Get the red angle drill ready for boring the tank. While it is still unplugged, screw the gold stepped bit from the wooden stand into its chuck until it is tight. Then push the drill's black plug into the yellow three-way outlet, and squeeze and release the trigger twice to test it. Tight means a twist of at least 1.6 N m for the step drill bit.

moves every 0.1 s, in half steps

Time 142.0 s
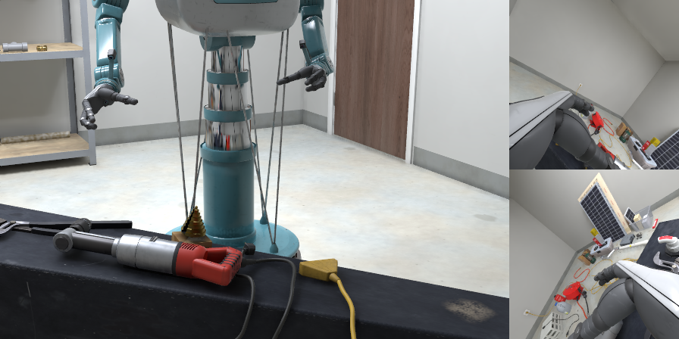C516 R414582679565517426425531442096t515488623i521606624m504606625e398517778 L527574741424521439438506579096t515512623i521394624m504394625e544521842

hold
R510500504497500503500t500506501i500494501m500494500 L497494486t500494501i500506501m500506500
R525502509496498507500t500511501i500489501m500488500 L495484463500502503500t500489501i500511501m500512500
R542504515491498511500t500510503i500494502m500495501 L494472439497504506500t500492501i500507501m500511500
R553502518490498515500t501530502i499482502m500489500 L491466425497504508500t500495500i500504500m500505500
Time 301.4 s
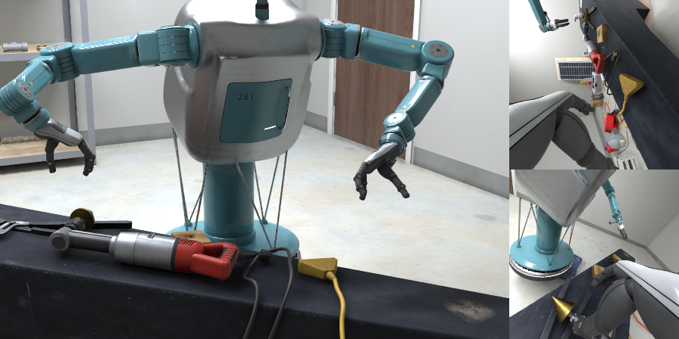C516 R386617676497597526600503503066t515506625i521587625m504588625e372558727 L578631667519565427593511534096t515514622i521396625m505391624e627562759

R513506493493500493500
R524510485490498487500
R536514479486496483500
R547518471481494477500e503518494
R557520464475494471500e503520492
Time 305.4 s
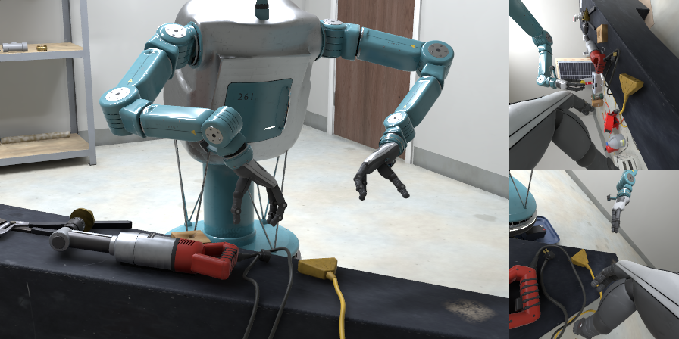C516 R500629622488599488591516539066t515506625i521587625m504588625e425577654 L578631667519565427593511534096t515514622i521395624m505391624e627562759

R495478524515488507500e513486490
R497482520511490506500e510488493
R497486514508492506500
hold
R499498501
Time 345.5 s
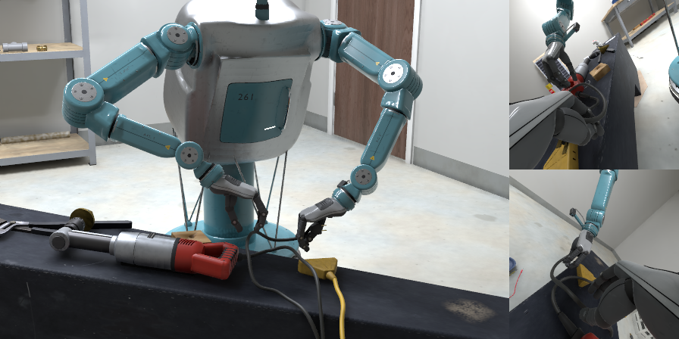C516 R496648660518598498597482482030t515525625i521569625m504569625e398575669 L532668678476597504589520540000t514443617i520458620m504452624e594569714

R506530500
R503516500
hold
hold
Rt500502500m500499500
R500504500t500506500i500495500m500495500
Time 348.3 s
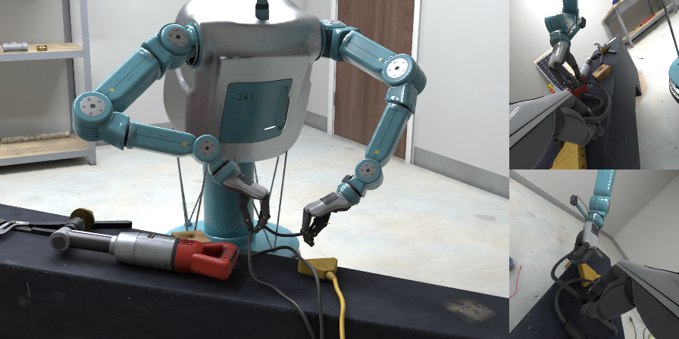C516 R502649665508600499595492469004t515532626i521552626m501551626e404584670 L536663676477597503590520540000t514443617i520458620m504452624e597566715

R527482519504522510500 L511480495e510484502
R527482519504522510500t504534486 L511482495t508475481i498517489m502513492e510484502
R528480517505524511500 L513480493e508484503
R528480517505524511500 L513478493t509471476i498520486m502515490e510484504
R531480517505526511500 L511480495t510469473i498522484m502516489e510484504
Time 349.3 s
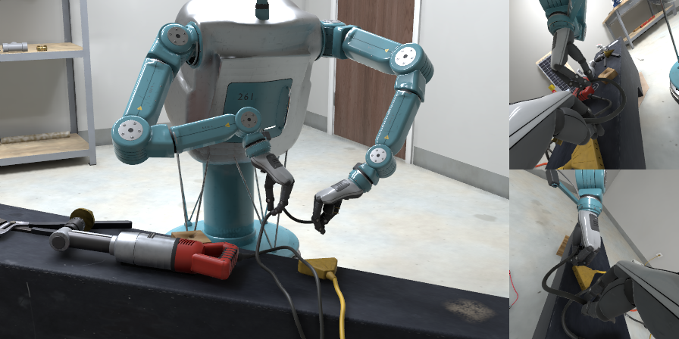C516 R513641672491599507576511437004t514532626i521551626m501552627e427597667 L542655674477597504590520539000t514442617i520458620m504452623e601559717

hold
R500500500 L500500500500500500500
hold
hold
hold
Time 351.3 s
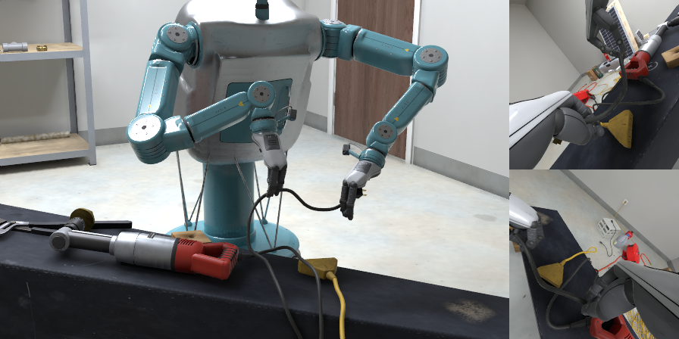C516 R511626660495597523525523406005t514532626i521551626m502553628e438595662 L556643667480597487542520589000t513442616i520458620m504452624e619564739

R497484489504518501500e510482485 L514490495500480500500t506481488i499513493m501510494
R499494496501508501500 Lt508477483i498517489m502512492
R499500499 Lt508473478i498521486m502514491
Lt509469473i498523483m501516489
R500500500 Lt509470474
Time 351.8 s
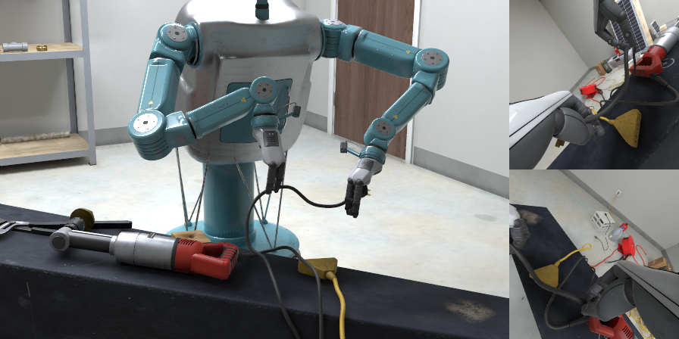C516 R511623658497597525515526404005t514532626i521551626m502554628e439592660 L559642666481597485530520593000t513441616i520458620m504453623e620565741

Li498522484m502515490
L499500501t508477482i498516489m502511493
Lt504501499i500497500m500496499
L496500501t502530508i502476506m499480502
L494500503t502539509i502472506m501476503
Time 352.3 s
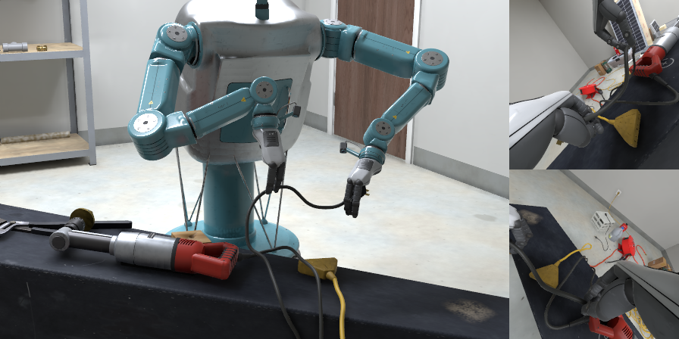C516 R511623658497597525515526404005t514532626i521551626m502554628e439592660 L558642666481597485530520593000t513443615i521453620m503445622e620565741

L491498503i502467505m501478503
R500498500501500501500e502488493 L491498503i501464505
R501494499503500503500e500482489 L490490504499498501500i498479499
R503492497504498501500e502482487 L493480507496496501500i497488499
R503490500504498501500e502484487 L496466510493492504500i498495500
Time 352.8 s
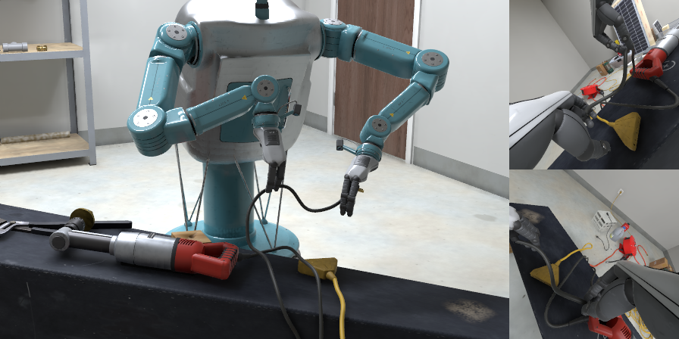C516 R511622658495596527516528405005t514532626i521551626m502554628e439590659 L557639667481597483528522593044t515480625i519415624m504427625e620566743

R503490500506496500500e502482487 L497452511490486507500i499500500
R504486499507496502500e502480487 L498442513487484510500i500504500
R504484499507496502500e503478486 L500438514486484511500i502506501
R504484499507496502500e503478486 L498442516486482511500i502506501
R504484499507494502500e502478487 L496444515486482511500i503506501
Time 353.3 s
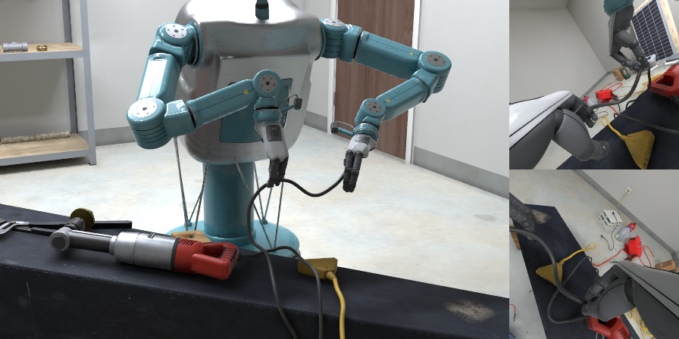C516 R511618658493594532520533408005t514532626i521551626m502554628e440584655 L556625670477592469511534593041t515480625i519421626m504427625e624568753

R503484497507494502500e503478489 L493454518486480511500i502506500
R503484497507496502500e503478489 L490466521484480512500i502505500
R504486499507496502500e503478489 L484480524483478514500
R504486499507496502500e503478489 L480490525480474514500i502503500
R504486499504496501500e503480489 L477494528479474515500
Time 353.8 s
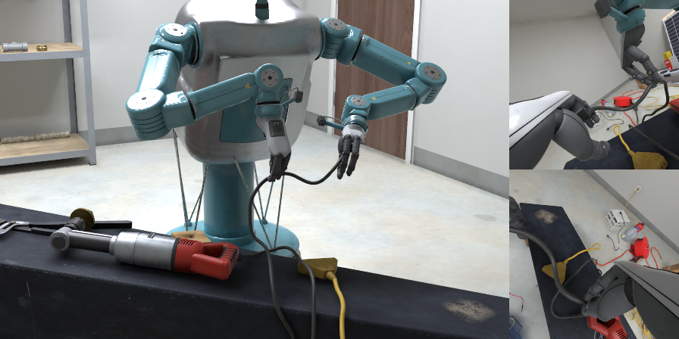C516 R512615658490592537525538411005t514532626i521551626m502554628e440579652 L554618675475585453490546588038t515480625i521427626m504427625e622577761

R503488497504498501500e503482492 L476494526479474515500
R504490499e502482493 L476494526479474515500
R503494500503500500500e500482494 L474494528479474515500i501501499
Re500488494 L476494526480474517500
L474494525480474517500
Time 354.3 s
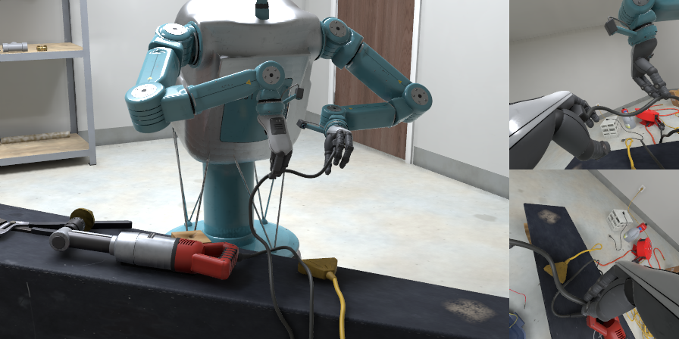C516 R512613658488591539526541412005t514532626i521550625m502554628e440574650 L548616681479570431460558571038t515480625i521426625m504427625e614593766

L477496522481476512500
L481496521484480510500
R500498500 L488498514490488507500e476524501
L494500506496494504500i500500501e490508496
hold
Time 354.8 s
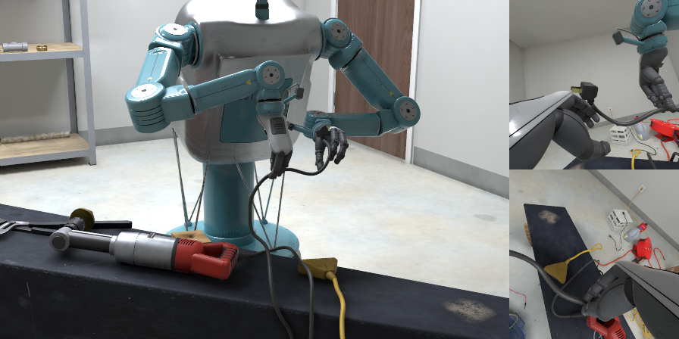C516 R513613658489591539526540412005t514532626i521550625m502554628e440574650 L545615684484561423447561559038t515480625i522427625m504427625e606602768

hold
Li499500500
hold
hold
hold
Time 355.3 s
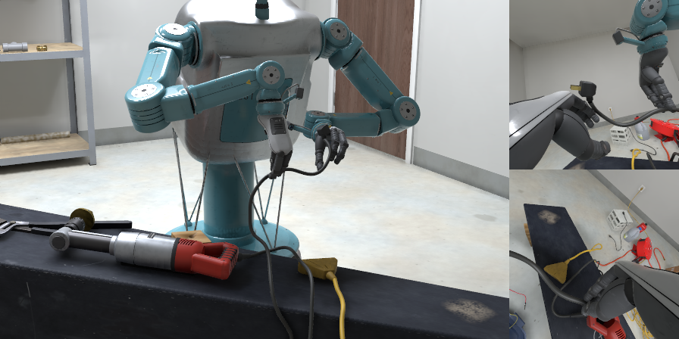C516 R512613658489591539526540412005t514532626i521550625m502554628e440574650 L545615684484561423447561559038t515480625i521427626m504427625e606602768

hold
hold
hold
Li501500499
L500500500499500496500t500496500i501504500m500504500
L504506501495498489500t501490498i500507499m500503499
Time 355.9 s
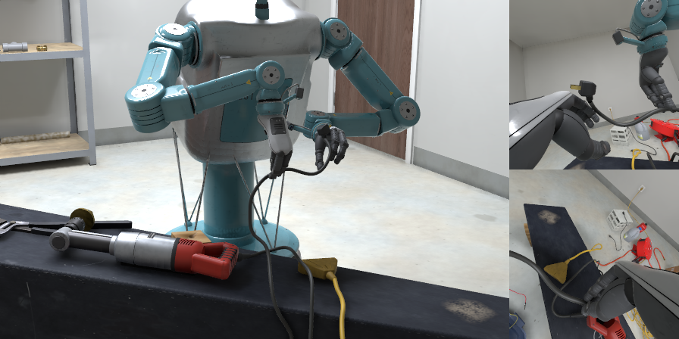C516 R512613658489591539526540412005t514532626i521550625m502554628e440574650 L545615684484561422448562559037t515479625i521427625m504428625e606602768

L508512500492498480500t500499500i500500501m500501500
L513516502489496472500t500495499i500504499m500502500
L516518502486494466500t502478493i500515496m500508498
L517520500485494464500t499500500i500501500m500499500
L518522499486494463500t499508502m500498501
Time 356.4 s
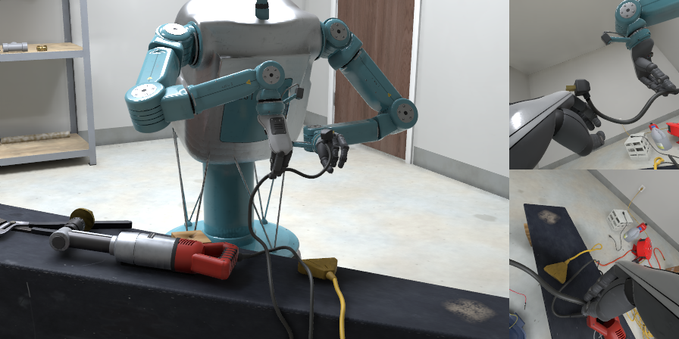C516 R512613658489591539526540412005t514532626i521550625m502554628e440574650 L549619684502554416463579550011t516463621i521439623m504434624e605603769

L518522502488494464500i501490502e497502494
L518522502485494464500i501494501
L518522499485494464500i501496501
L518522499486494463500
L514520500488494464500i500499500
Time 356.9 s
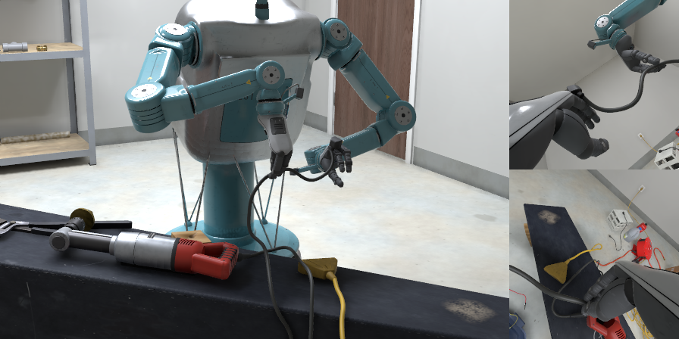C516 R513613658489591539526540412005t514533626i521550625m502554628e440574650 L555624684522539411489592538032t515476625i522428626m504430625e603604768

L510514502486494466500
L504508501485494464500i499502499
L499502501486494463500
L491498503486494463500i500502500m500501500
L489496503485494464500
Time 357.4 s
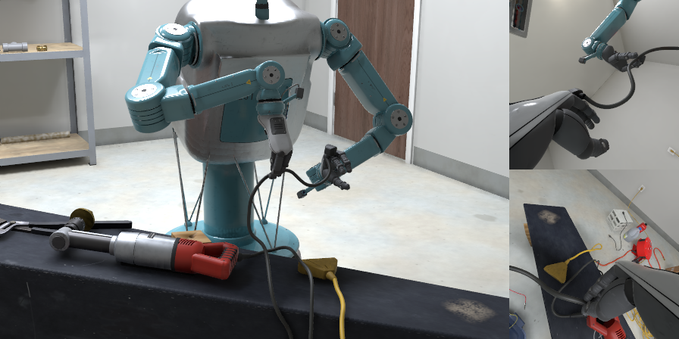C516 R512613658489591539526540412005t514533626i521550625m502554628e440574650 L556625684536518409518595526031t515476625i521430625m504431625e600607766

L489496503485494464500e489506483
L489494503488494464500e492504483
L490494501488494464500m500499500e495502486
L490494501485494464500
L490494501485494464500
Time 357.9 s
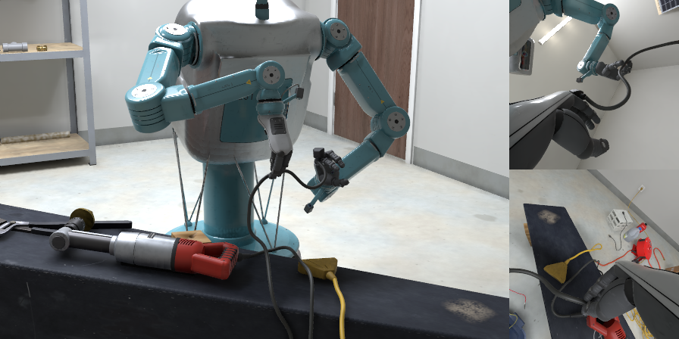C516 R512613658489591539526540412005t514533626i521551626m502554628e440574650 L554623685543493410547587515030t515476625i521430626m504431625e598608763

L490494501485494464500
L491496503486494463500
L493496501486492463500
L493494501486492466500
L492494500486494466500
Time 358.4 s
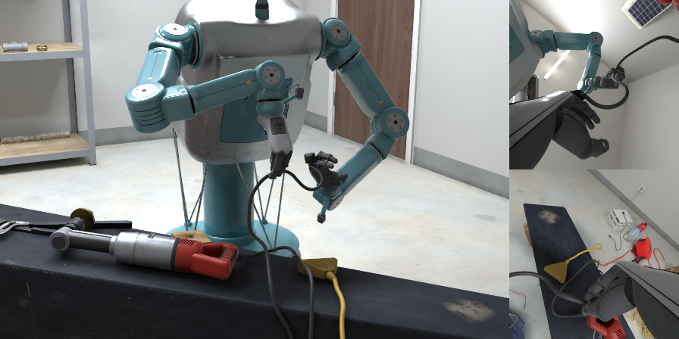C516 R512613658489591539526540412005t514533626i521551626m502554628e440574650 L552620686542467415572569508030t515476625i521430626m504431625e598608760

L492494500485494464500m500499500
L492494500486494463500
L493494501488494464500
L494496503486494466500
L493494501485494464500
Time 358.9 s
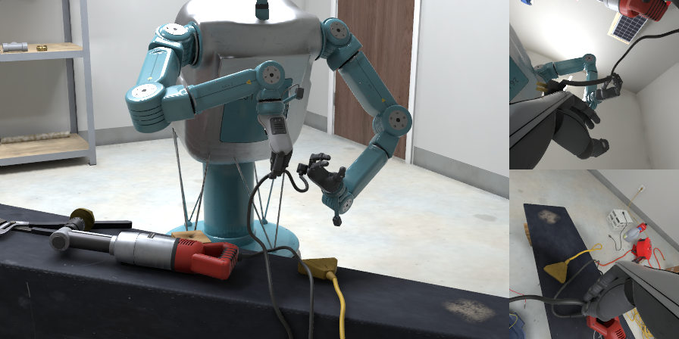C516 R513613658489591539526540412005t514532626i521550625m502554628e440574650 L549618686531445423590544505031t515476625i521430626m504430625e599606758

L493494501485494464500
L494494500486494463500m500501500
L496492499488494464500
L496490499488494467500
L496488496488496470500
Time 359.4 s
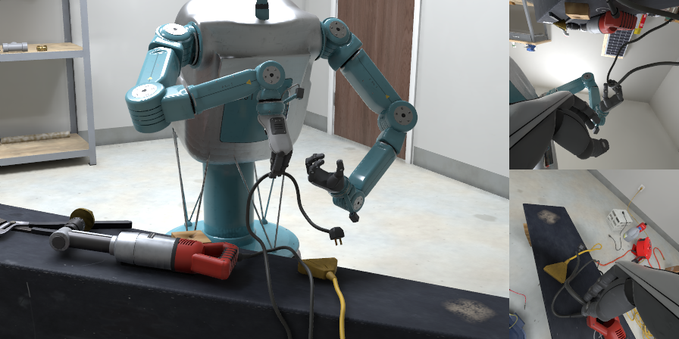C516 R513613658489591539526540412004t514532626i522550625m502552627e440574650 L547616686515428432599514507030t515476625i521430626m504431625e603603757

L499482490489496474500e517480486
L500476483492496480500
L502474479493498484500
L502474479495498489500
L502476482496498490500
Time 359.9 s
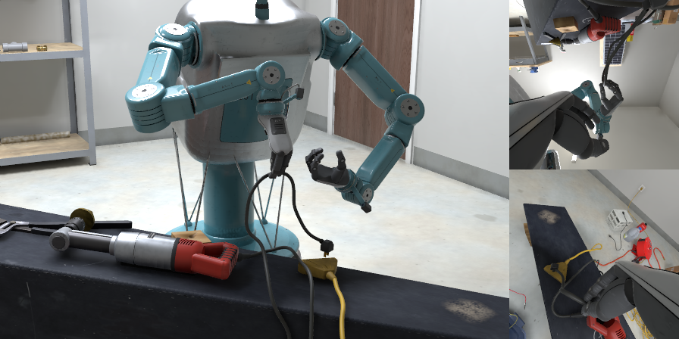C516 R513613658489591539526540412004t514532626i522550625m502552627e440574650 L546610682503422438600497509030t515476625i521430626m504431625e607598754

L502482487
L502490493499500496500
hold
hold
hold
